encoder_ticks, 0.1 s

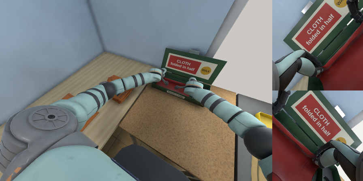R joints 71 15 -71 54 26 -60 97, 684 -12 43, 33 0 -94, 94 -1 33, 0, tips 14 36 102, 17 48 104, 3 48 104. L joints 53 32 -45 70 23 -52 70, 688 176 45, 34 -1 -94, -94 1 -34, 0, tips 14 -35 103, 18 -45 105, 4 -44 105. Torso joints 244. Base. Camera 128 43 582, 50 36 -78, 51 -86 -7
2858,2218,1244,2658,2342,1363,3155,0,14,36,102,17,48,104,3,48,104,2645,2414,1530,2845,2309,1456,2845,0,14,-35,103,18,-45,105,4,-44,105,244,0,0,2048

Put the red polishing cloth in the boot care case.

2864,2176,1229,2558,2285,1437,3167,0,14,39,101,17,43,103,4,46,103,2653,2386,1526,2775,2241,1527,2853,0,14,-42,101,17,-40,102,4,-41,104,244,0,0,2048
